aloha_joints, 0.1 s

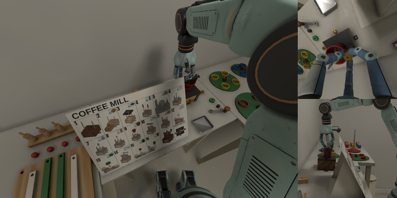R joints -9 14 82 -10 76 -45, 481 38 174, -3 -14 -99, 55 82 -13, 17, tips 0 -16 146, 18 1 145, -9 13 145. Torso joints 195. Camera 52 209 557, 61 0 -79, -1 -100 0
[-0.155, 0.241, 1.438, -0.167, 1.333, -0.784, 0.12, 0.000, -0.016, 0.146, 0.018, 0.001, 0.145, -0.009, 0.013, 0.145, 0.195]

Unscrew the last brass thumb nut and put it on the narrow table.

[-0.157, 0.245, 1.431, -0.167, 1.341, -1.287, 0.02, 0.000, 0.003, 0.136, -0.009, -0.004, 0.132, 0.008, -0.005, 0.132, 0.195]
